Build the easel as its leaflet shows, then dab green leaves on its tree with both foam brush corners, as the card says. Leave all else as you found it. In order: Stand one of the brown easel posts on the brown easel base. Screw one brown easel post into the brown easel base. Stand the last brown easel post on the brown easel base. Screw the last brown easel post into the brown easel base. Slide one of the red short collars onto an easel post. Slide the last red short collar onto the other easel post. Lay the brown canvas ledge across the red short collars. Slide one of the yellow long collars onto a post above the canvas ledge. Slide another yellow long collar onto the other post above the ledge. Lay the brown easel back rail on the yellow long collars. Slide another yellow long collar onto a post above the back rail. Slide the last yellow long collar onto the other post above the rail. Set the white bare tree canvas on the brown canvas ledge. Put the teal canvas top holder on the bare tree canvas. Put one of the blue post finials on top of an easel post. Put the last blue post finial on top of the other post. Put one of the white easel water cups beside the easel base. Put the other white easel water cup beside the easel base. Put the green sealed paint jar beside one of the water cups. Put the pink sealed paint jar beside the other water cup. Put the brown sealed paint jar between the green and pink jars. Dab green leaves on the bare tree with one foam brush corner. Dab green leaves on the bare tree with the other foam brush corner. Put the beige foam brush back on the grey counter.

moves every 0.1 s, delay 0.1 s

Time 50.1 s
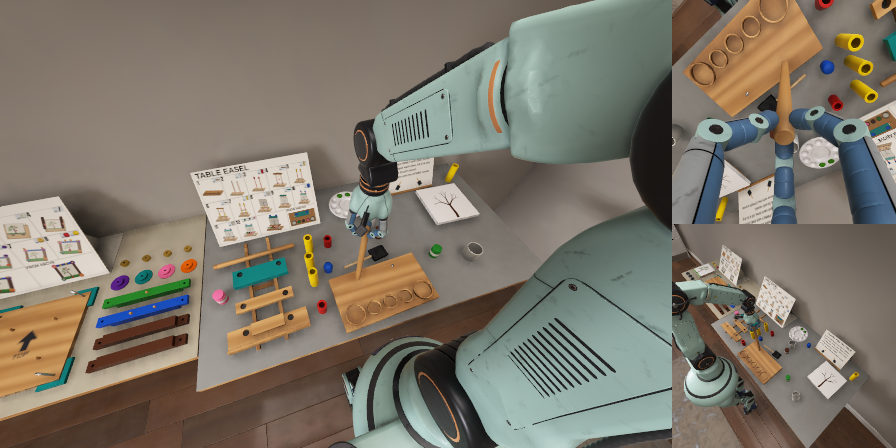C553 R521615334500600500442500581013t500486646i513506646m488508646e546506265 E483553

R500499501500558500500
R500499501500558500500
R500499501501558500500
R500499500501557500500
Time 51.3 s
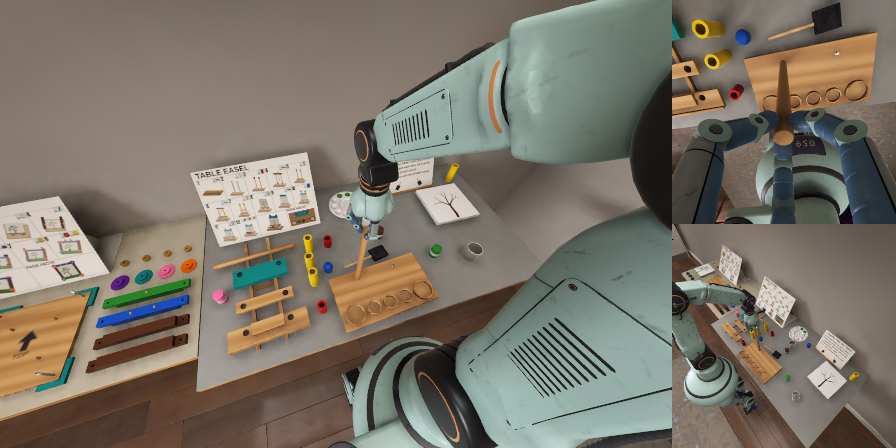C553 R521615334500600500589500454013t500486646i512507645m487507646e547506265 E483553

R500499500500533500500
R500500500500511499500
hold
R500499500500500500500
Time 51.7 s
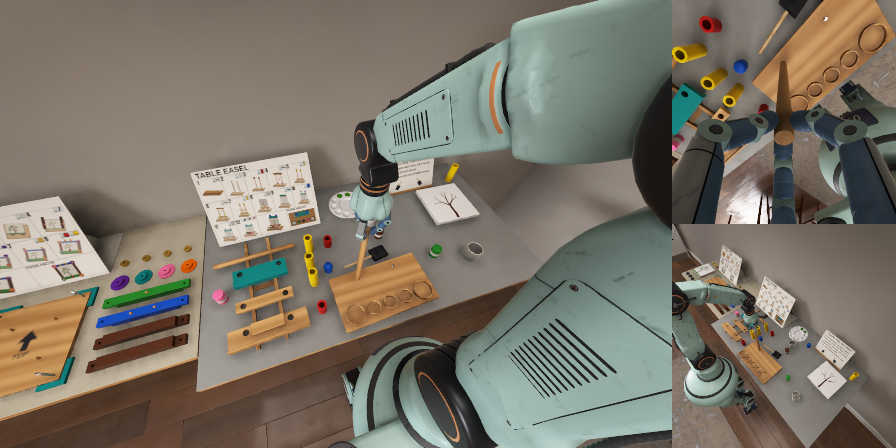C553 R521615334500600500555500416013t500486646i512507646m487507646e547506265 E483553

Rt500506497i493496497m506495497
Rt500502499i498499499m502498499
Rt500499500i501501500m499501500
Rt500497500i503502500m497502500
Rt500495500i504502500m496502500
Rt500493500i506503500m494504500
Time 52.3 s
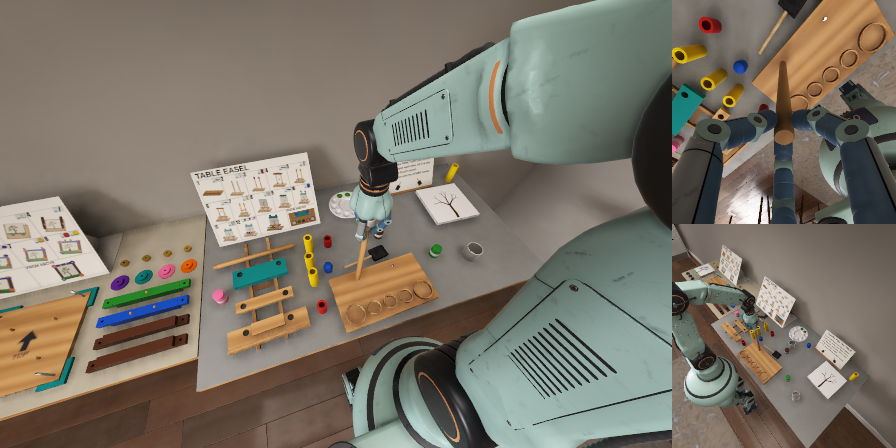C553 R521615334500600500555500416017t500484646i514508646m485508646e547506265 E483553

Rm496503500
hold
R500500500500496500500
R500500500500475500500
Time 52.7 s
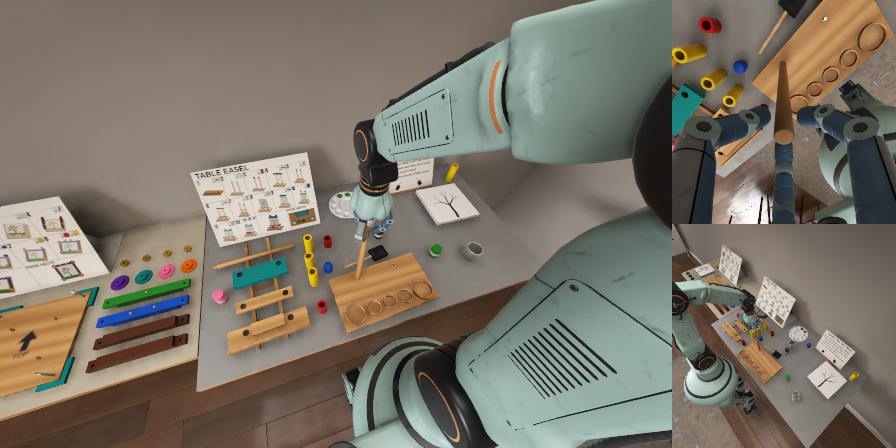C553 R521615334500600500555500416029t500477646i519511646m480511646e547506265 E483553

R500500500499454500500
R500500500499444500500
R500500500499442500500
R500500500500441501500
